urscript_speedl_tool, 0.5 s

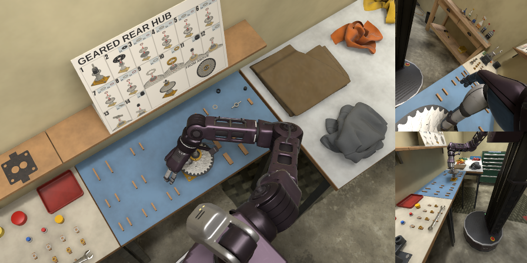R -66 1322 436, 0 100 0, -69 0 -72, 81, tips 17 -7 104, 20 86 105, 6 86 106, -8 34 55, -18 33 50. Base. Camera 2256, -1 92 40, 100 1 0

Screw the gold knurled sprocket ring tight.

speedl(in_tool([-0.035, -0.072, 0.001, -0.01, 0.01, -0.14]), a=5)
rq_move(1)
set_thumb([-0.003, -0.002, 0.000])
set_index([0.000, 0.000, 0.000])
set_middle([0.000, 0.000, 0.000])
set_ring([0.000, 0.000, 0.000])
set_little([0.000, 0.000, 0.000])
set_base([0.000, 0.000, 0.000])
